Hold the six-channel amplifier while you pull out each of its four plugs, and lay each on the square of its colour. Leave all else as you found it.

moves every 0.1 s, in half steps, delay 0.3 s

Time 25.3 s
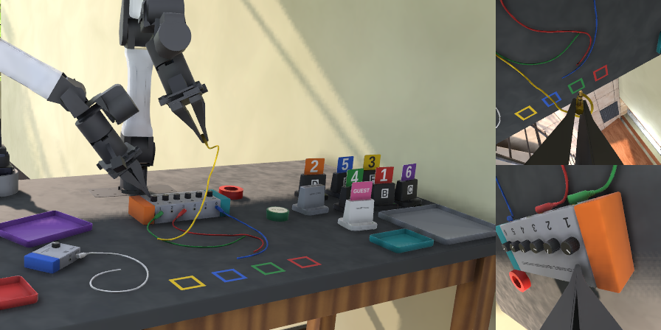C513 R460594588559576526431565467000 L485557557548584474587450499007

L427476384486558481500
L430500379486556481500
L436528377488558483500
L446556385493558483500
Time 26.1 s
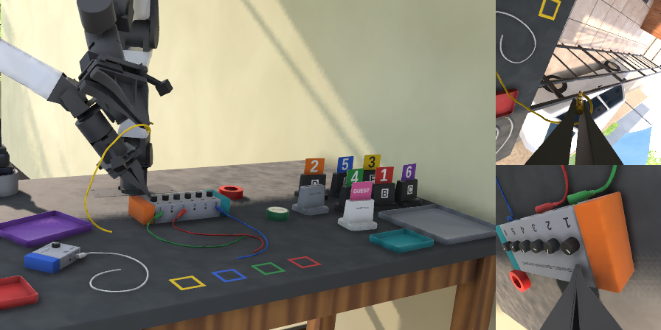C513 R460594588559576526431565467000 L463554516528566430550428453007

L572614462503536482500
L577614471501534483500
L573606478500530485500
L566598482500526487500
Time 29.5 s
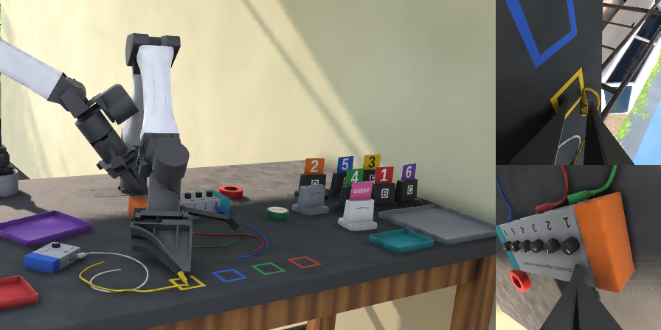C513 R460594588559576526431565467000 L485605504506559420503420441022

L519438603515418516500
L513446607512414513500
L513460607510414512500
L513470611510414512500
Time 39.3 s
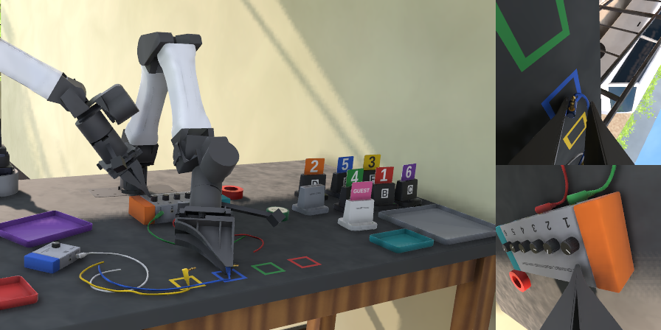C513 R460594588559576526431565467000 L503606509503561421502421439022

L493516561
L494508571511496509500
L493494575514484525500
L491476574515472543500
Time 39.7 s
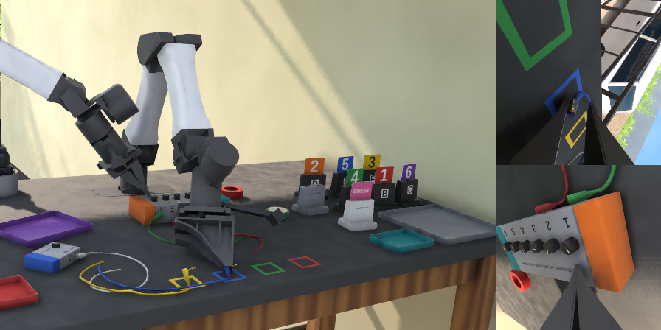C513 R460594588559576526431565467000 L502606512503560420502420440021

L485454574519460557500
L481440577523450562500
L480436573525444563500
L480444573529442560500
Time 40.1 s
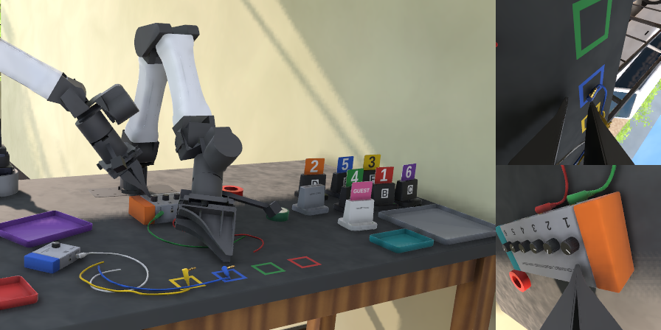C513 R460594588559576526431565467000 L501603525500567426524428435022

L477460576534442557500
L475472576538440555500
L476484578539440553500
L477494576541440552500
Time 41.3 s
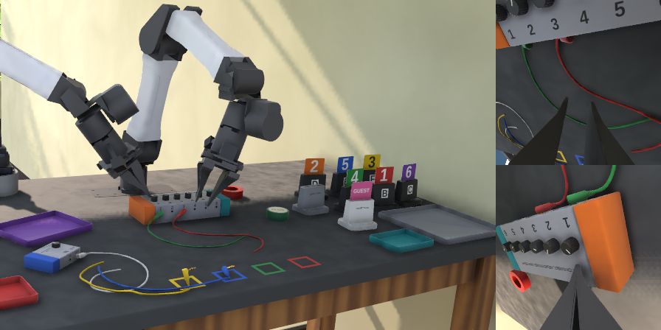C513 R460594588559576526431565467000 L486595570464590476589540519022

L494502514510484514500
hold
hold
hold
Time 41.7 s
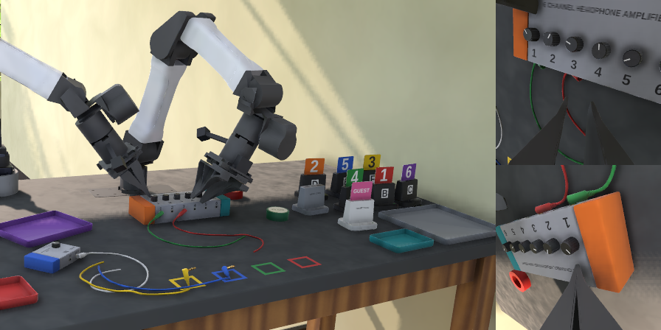C513 R460594588559576526431565467000 L483595577454587481574549546022

L480520502502492506500
L465536502502490506500
L465536502
L475520495496498499500
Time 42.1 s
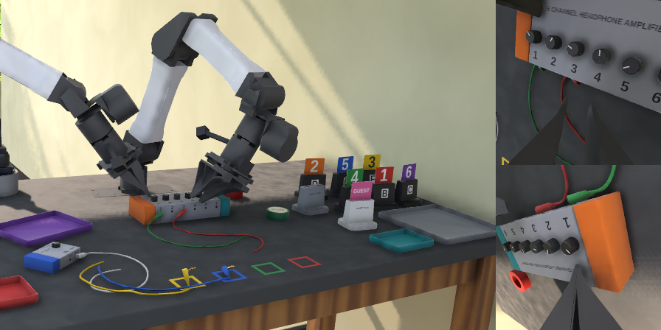C513 R460594588559576526431565467000 L483595577453586481573550547022

L475514495496500499500
L475514499498500499500
hold
L484502503501502502492
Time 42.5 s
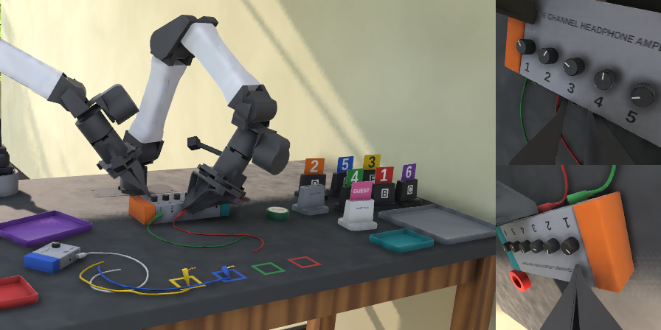C513 R460594588559576526431565467000 L478602577452585479570551550022

L487500504
hold
L492500507
L492500507503500503494
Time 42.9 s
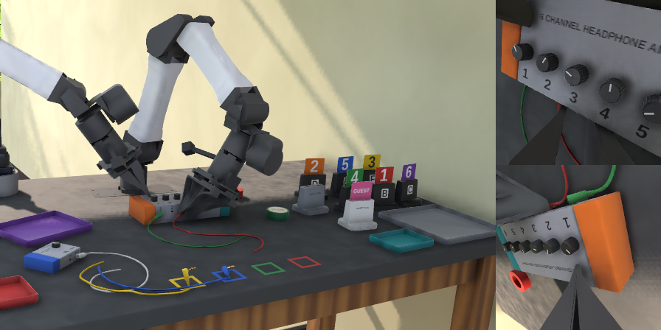C513 R460594588559576526431565467000 L476603576454586478571551548014

hold
L491500505503500503497
hold
hold
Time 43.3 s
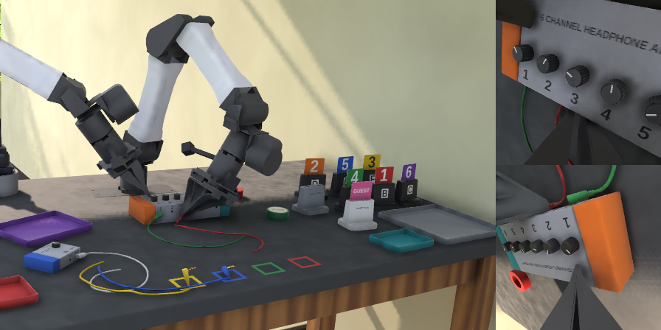C513 R460594588559576526431565467000 L477604577454586478571551548007

hold
L527510473488502489500
L558520445476504476500
L579524422465504467500
L595526406456504459500
L604526395447504457500
L611524389442506459500
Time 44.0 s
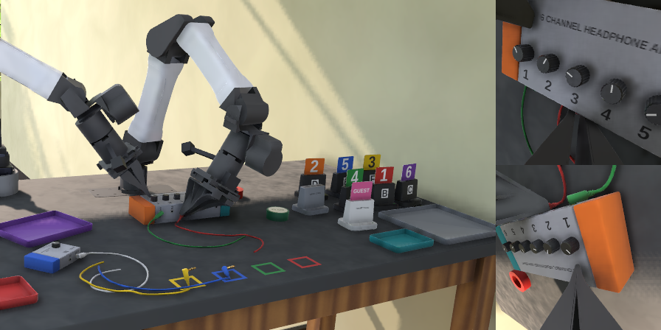C513 R460594588559576526431565467000 L477604576454586478572551548007

L612526387437508463500
L586524418451508475500
hold
hold
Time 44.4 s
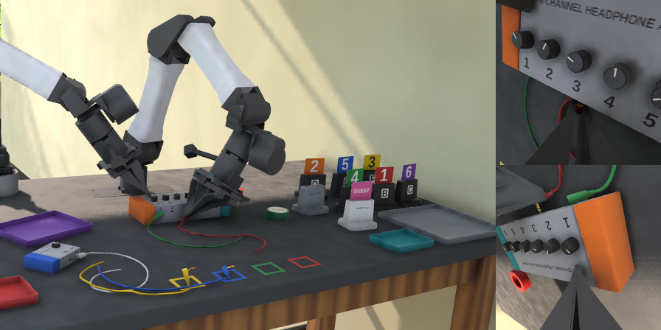C513 R460594588559576526431565467000 L484605568460584464576553539007

L540520480488502483500
hold
hold
hold
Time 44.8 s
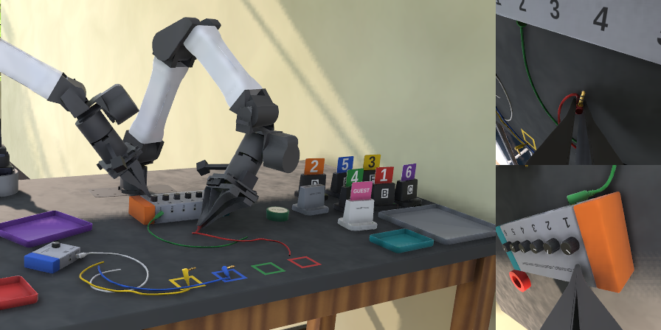C513 R460594588559576526431565467000 L488605563460579454577557531007

L532484488492490488500
L530444489489476491500
L530398489486466494500
L524366489484460501500
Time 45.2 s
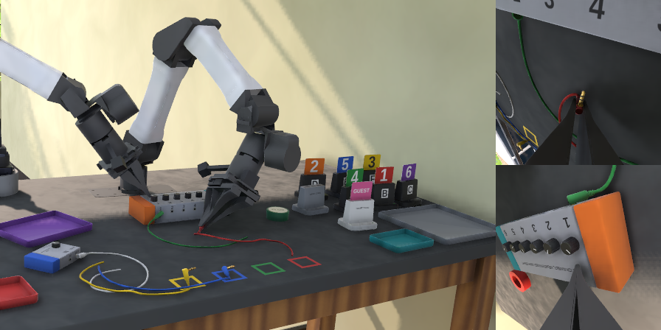C513 R460594588559576526431565467000 L488605562460579452577557530007

L521354494483454505500
L523352499482450510500
L533354507481448512500
L551358510481444512500
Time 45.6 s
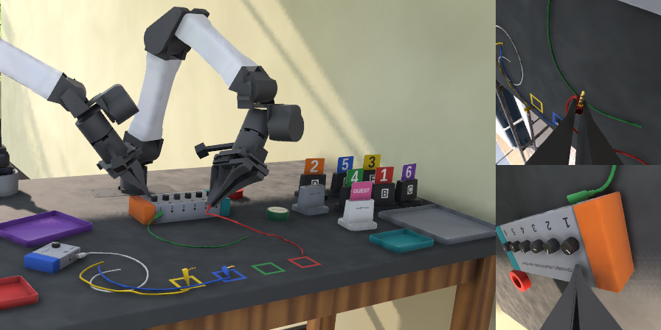C513 R460594588559576526431565467000 L493586560473575440568559543007

L575378513481438512500
L596396515480434510500
L619426514480432508500
L633458510483432505500
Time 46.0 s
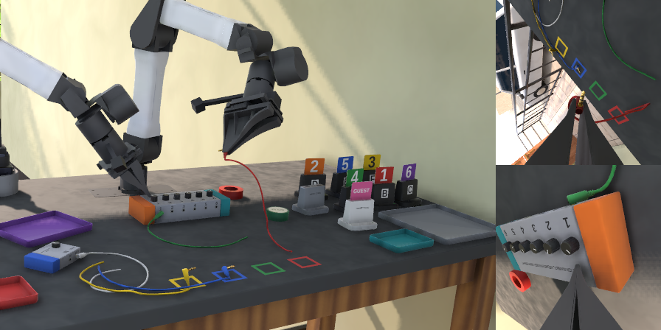C513 R460594588559576526431565467000 L501561562493566425545569557007

L636500501486434508500
L630538488488436510500
L610576471491438513500
L583602456495442518500
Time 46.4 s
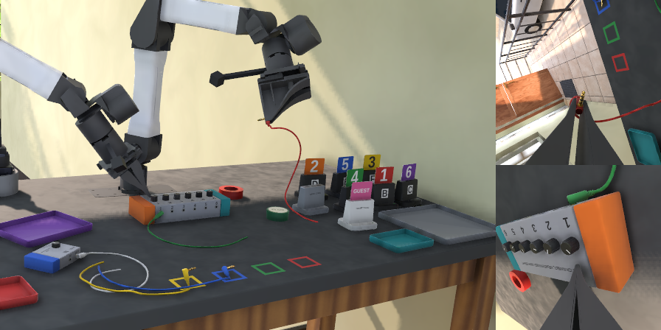C513 R460594588559576526431565467000 L523550564524558422512578561007

L547616434495450518500
L518618421495456518500
L497616415494460516500
L487610416496464514500
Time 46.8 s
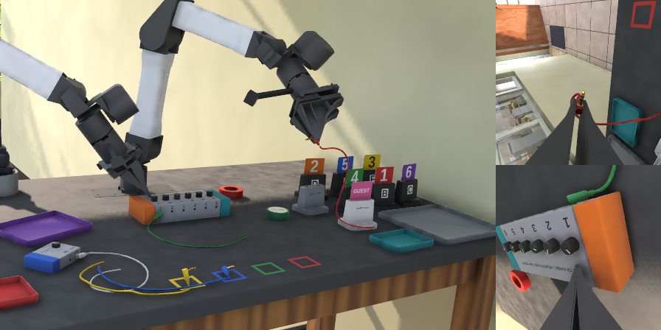C513 R460594588559576526431565467000 L543563557549557434481581555007

L481604422497468511500
L481596431497470511500
L485580444497476509500
L488562462497484505500
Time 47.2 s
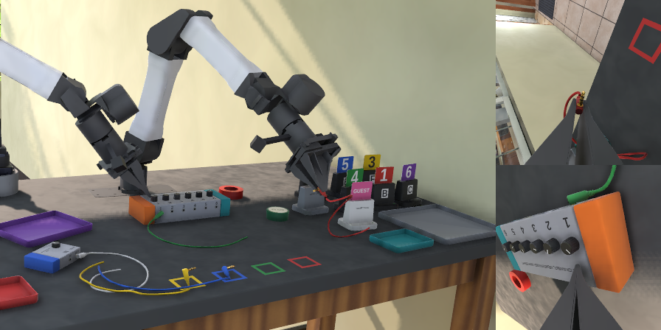C513 R460594588559576526431565467000 L543583541559560446460580545007

L491538478499492502500
L496522493501496502500
hold
hold
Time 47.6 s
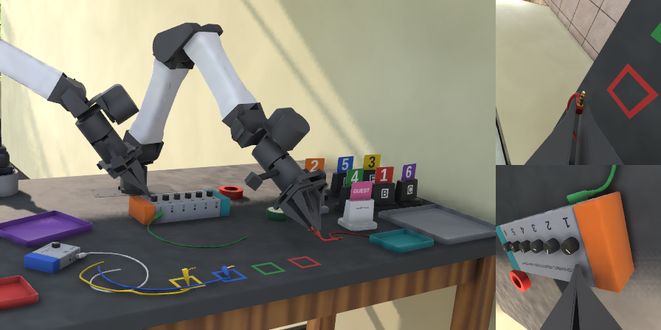C513 R460594588559576526431565467000 L541595531564561453451579536007

L490532503
L483552507502498501500
L478564511503498503500
L480560510
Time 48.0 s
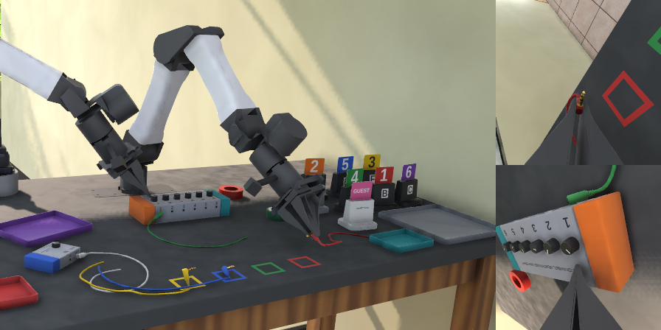C513 R460594588559576526431565467000 L541596531564561453451579536007

L487548506501500502500
L493538504
L493534504
hold
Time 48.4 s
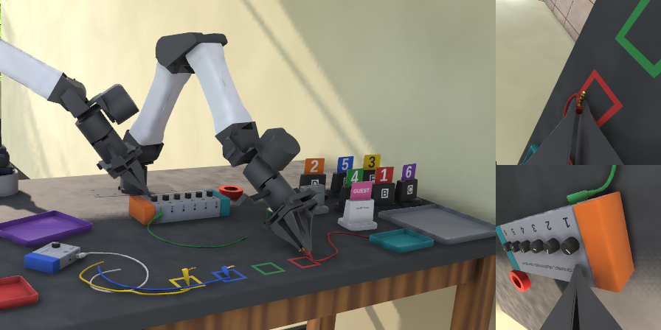C513 R460594588559576526431565467000 L537606533564562454450579536007

hold
hold
L488532510506500506515
hold
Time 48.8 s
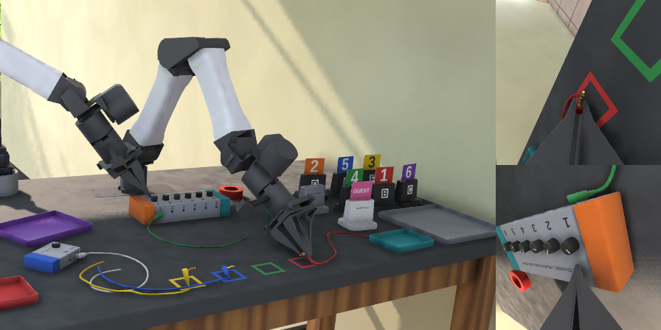C513 R460594588559576526431565467000 L538606532565559453452581535007

hold
hold
L485534511
L476532518
L464528527
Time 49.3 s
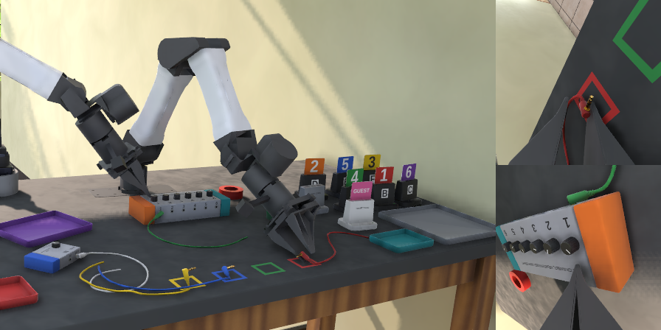C513 R460594588559576526431565467000 L538606532565559452452581534021

L451520538
L442510543511504509500
L432494544513522509500
L423472544515544508500
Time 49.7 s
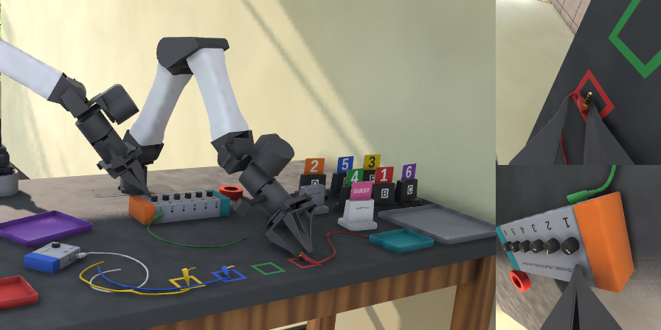C513 R460594588559576526431565467000 L535605534566558452452581533021

L411448544514564506500
L406436549514576504500
L401442553516582504500
L401456553518584505500
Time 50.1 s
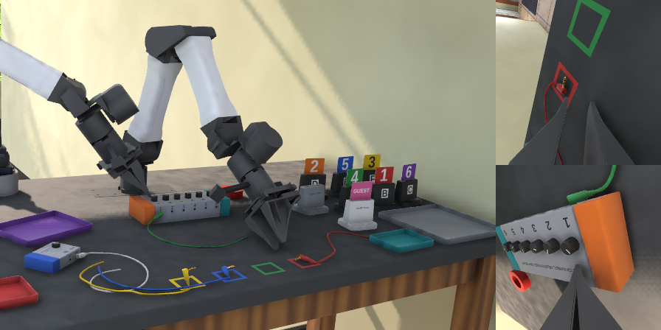C513 R460594588559576526431565467000 L522601542550565443460576551022

L408468549518584505500
L414478547518582503500
L416488546515584502500
L422502545516582504500
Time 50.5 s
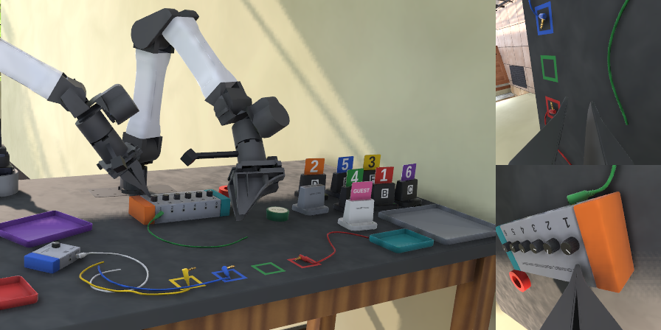C513 R460594589559576526431565467000 L502594552511575434493566575022

L418510546516582506500
L414510547517584507500
L422508545516578506500
L434506539514570504500
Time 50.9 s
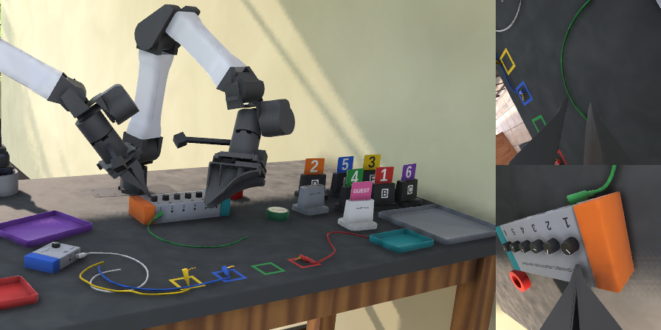C513 R460594588559576526431565467000 L486593562476582448535557574022

L450506530511554503500
L468506520509538502500
L485504511504522501500
L495502504502510499500
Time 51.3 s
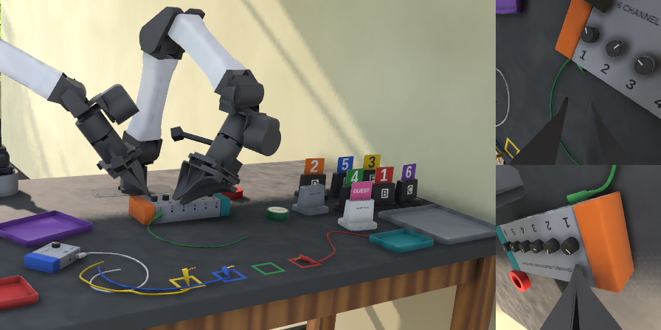C513 R460594589559576526431565467000 L472595570453584473564553556022

hold
hold
L492518494501504496500
L484534490502506491500
L477536494500506494500
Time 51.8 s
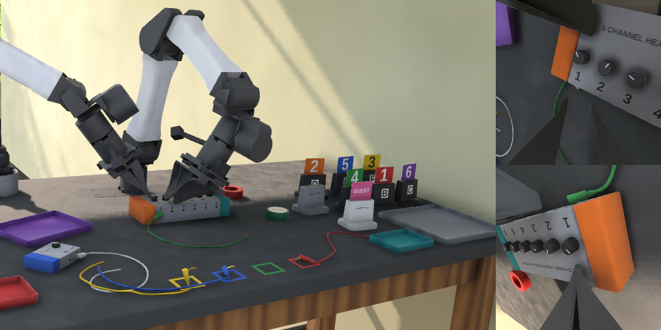C513 R460594589559576526431565467000 L470595571451585479568552551022

L478528503
L478522504498500499500
L478516503498498499500
L480508502
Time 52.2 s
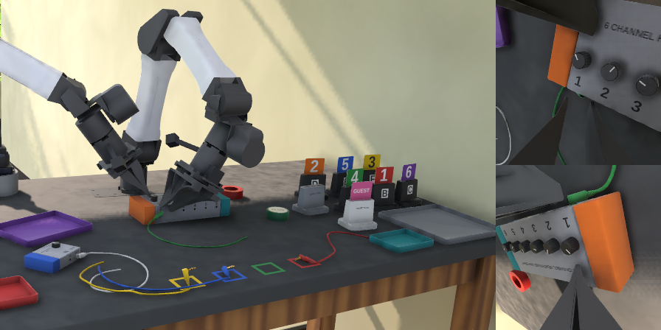C513 R460594589559576526431565467000 L467600570453586480571550549022

L485504505501500502492
hold
hold
hold
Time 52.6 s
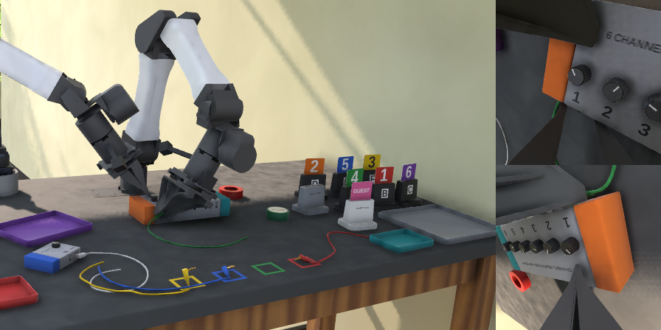C513 R460594589559576526431565467000 L465603570455586478572550548022

L489498505503500503493
L490498507
L489498505502500506500
hold
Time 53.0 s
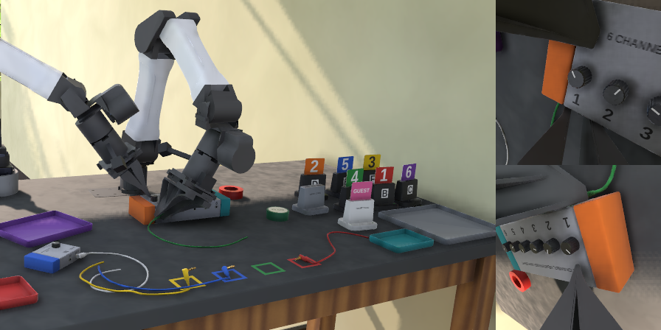C513 R460594589559576526431565467000 L466604570456587478573549548007

L487498506502500506497
hold
hold
L524506474488500489500
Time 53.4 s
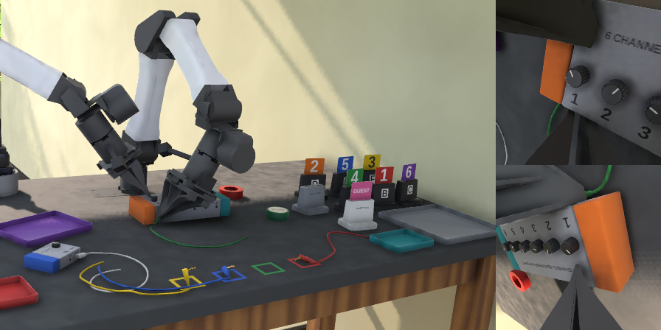C513 R460594589559576526431565467000 L466604570456587478573549548007

L556512443476502476500
L575514423467502466500
L590514404457502461500
L601512392448504459500
L609510383442504459500
L612510378435504463500
L614510378431506465500
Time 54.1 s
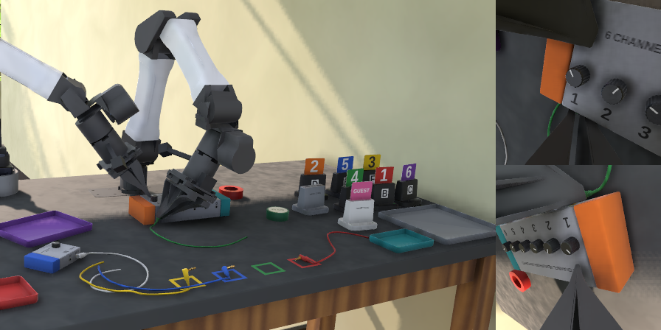C513 R460594588559576526431565467000 L467604569456587476573550547006

L609510383
L572508428462504472500
L534508469
hold
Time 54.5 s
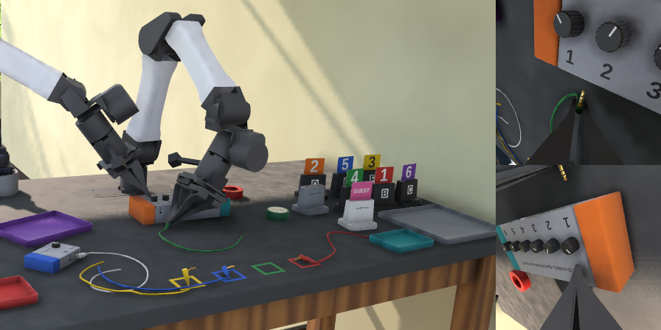C513 R460594588559576526431565467000 L477604557462581456577554533007

hold
hold
L512470492493488498500
R411640502497498553500 L512432492490474501500
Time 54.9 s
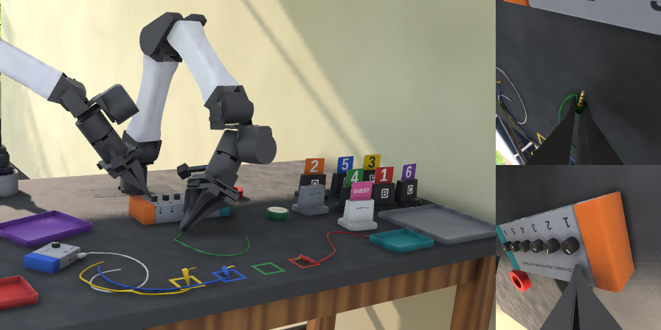C513 R460594588559576526431565467000 L480604554465580451580553529006

R429608501498498540500 L511388495485462505500
R451570498498498528500 L506364498484456509500
R474530497498498515500 L509356502483450513500
R491494497497498505500 L519356501483448513500
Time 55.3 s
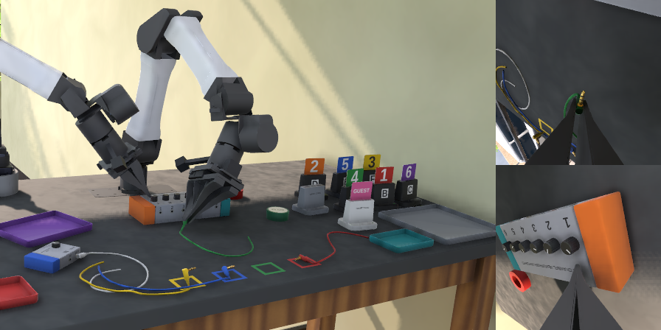C513 R460594588560576526432565467000 L481594553471577443574555538007

R494474500499498502500 L537360504481444514500
R488456502499500502540 L554364505481440512500
R464436498500500500540 L580380507478432511500
R433422491500500500540 L598404508480430508500
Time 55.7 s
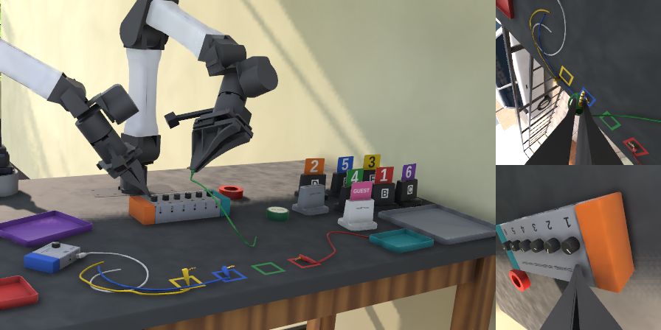C513 R460593587559577525431564466000 L485568553488569429552566554007

R397420485502500499540 L621438507481428508500
R377428481500500500526 L634468501485426505500
R371444481500500500500 L634508489485426507500
R382456483 L623548473488430510500
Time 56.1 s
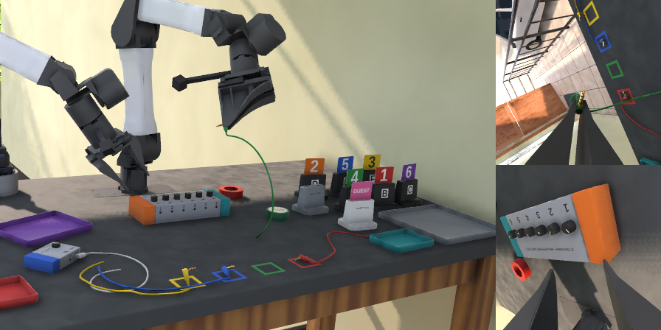C513 R450581586559577525431564466070 L503551555518560422519576563006

R404470485 L594588457490436516500
R432480489 L558610445493444517500
R458490494 L520618429493452519500
R476496497500500500500 L497618421494456516500
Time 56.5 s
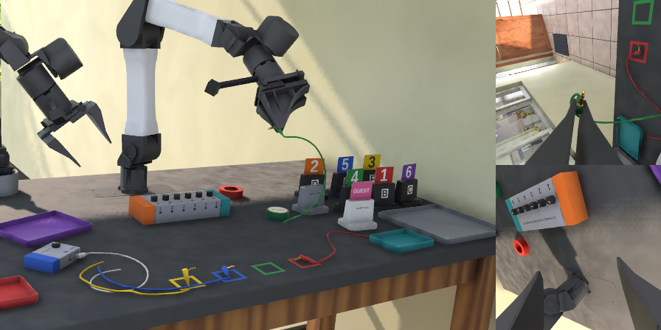C513 R429571582560576525432565466075 L526557550550556433486581557006

R489500499 L480614420494460514500
L471612423493464512500
L468606430495466512500
L471596438497470509500
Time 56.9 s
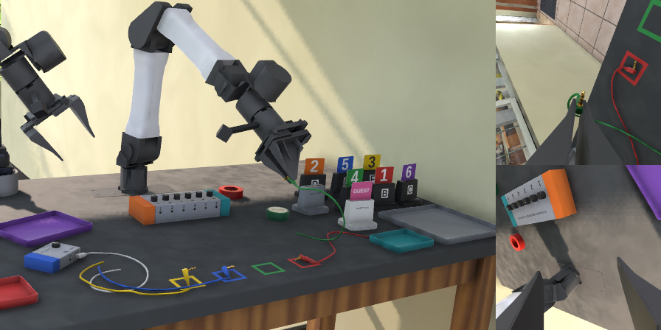C513 R424571581559577525431564466075 L528578536562559448461581545006

L477578451498476507500
L484554461497484503500
L494522473
L501502483496496499500
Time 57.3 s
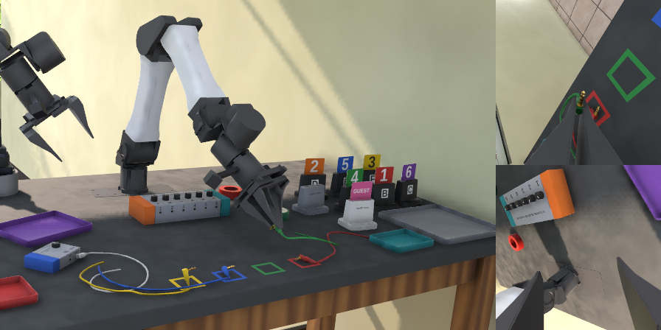C513 R424571581559577525431564466075 L522596524567562460448578534007

hold
hold
L503504495
L499516498
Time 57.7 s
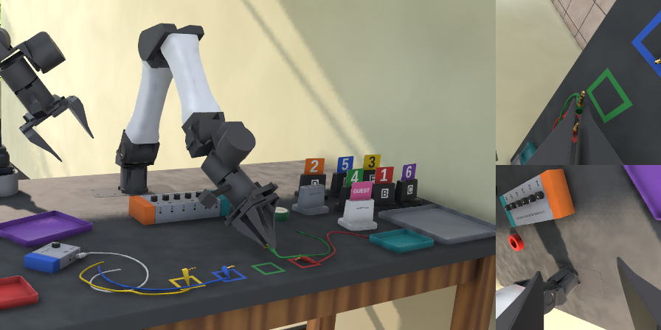C513 R424571581559577525431564466075 L521599522568562461446578531007

L496532501502498499500
L493544504502500501500
L492550507503500503500
L492548509
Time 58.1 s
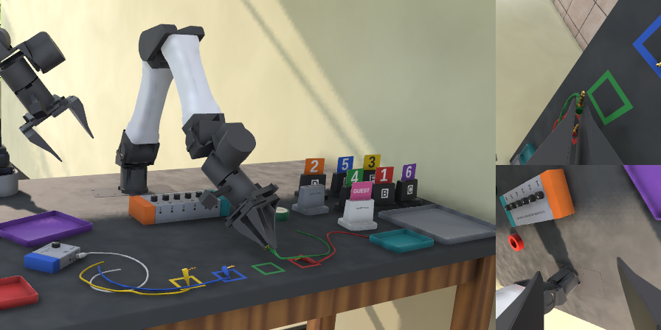C513 R424571581559577525431564466075 L521601521568562461446579531006

L494540506
L495532504
L494532508
hold
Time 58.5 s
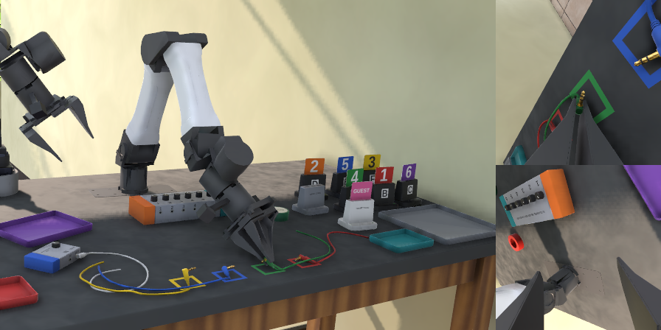C513 R424571581559577525431564466075 L521606522568561461446579530007

hold
L491530511508500506515
hold
hold
hold
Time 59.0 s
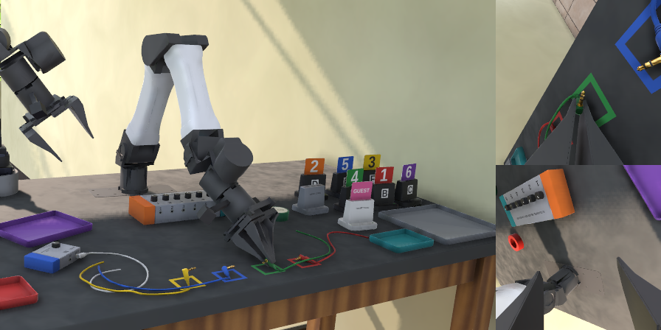C513 R424571581559577525431564466075 L521606521569561460447579529006

L482532516
L471530521
L457524530
L443516538
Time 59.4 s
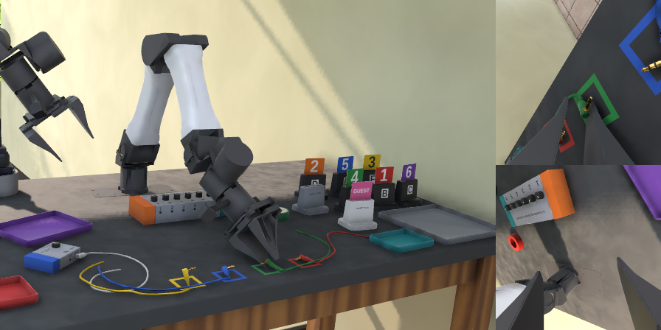C513 R424571581559577525431564466075 L522606521569560460447580529021

L438504523510510505503
L441486493505522503500
L441468464507538502500
L432452447512554507500
